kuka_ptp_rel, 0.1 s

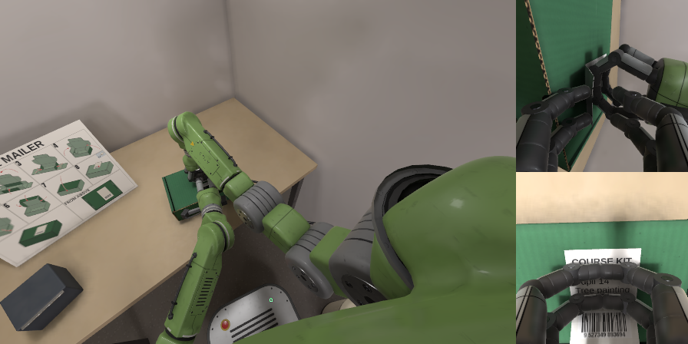R joints -19 20 47 38 132 130 -121, 591 -22 70, 4 0 -100, 6 -100 0, 0, tips 19 -6 129, 18 4 129, -18 5 129, -18 -5 129. L joints -43 -25 34 98 119 61 33, 524 -27 111, 93 -10 -36, 37 2 93, 23, tips 18 18 146, 18 -21 147, -18 -20 146, -18 18 147. Torso joints 675. Base. Camera 95 -30 712, 54 -24 -81, -41 -91 0

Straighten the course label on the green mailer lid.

L: PTP_REL {A1 -0.39, A2 -0.36, A3 0.04, A4 0.37, A5 -0.40, A6 0.36, A7 0.18}
L: GRIP(26.5)
